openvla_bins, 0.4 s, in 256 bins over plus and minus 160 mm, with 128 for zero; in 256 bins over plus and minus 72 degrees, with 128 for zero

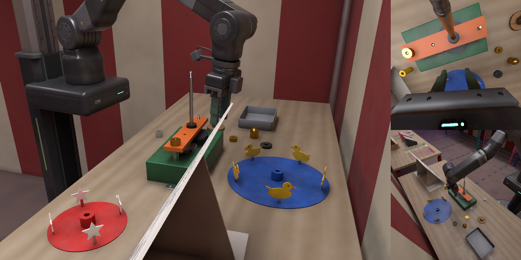R 62 -33 842, -8 90 42, 51 -32 79, 42. Base. Camera 426, -1 -93 -38

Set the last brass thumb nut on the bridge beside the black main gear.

163 136 191 129 105 121 98 128 128 128
